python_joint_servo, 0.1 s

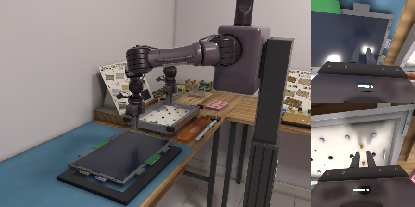R joints 80 49 -100 75 -71 -2 116, 531 -332 54, 0 0 -100, 1 -100 0, 21. L joints 83 36 -103 92 -73 -7 146, 482 159 66, 0 0 -100, 1 -100 0, 21. Torso joints 805. Base. Camera -223 1308 604, 44 -85 -29, -88 -47 3
right.servo_j([1.393, 0.850, -1.752, 1.302, -1.235, -0.031, 2.024])
right.gripper.move(0.021)
left.servo_j([1.441, 0.622, -1.798, 1.604, -1.269, -0.124, 2.556])
left.gripper.move(0.021)
torso.move(0.805)
base.move(0.000, 0.000, 0.000)

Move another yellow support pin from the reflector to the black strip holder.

right.servo_j([1.342, 0.790, -1.760, 1.206, -1.181, -0.031, 1.992])
left.servo_j([1.441, 0.623, -1.798, 1.607, -1.270, -0.124, 2.558])
